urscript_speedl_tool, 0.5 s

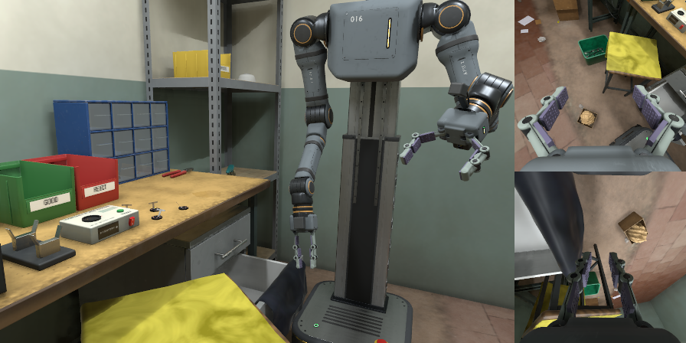R 155 479 1006, 5 94 -34, 89 -20 -42, 31. L 331 119 656, -66 64 -39, -59 -10 80, 106. Camera 1058, 0 19 98, 100 -1 0

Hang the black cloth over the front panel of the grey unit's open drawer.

speedl(in_tool([-0.110, -0.061, -0.143, 0.19, -0.08, -0.16]), a=5) # right
rq_move(64) # right
speedl(in_tool([0.000, 0.000, 0.000, 0.00, 0.00, 0.00]), a=5) # left
rq_move(0) # left
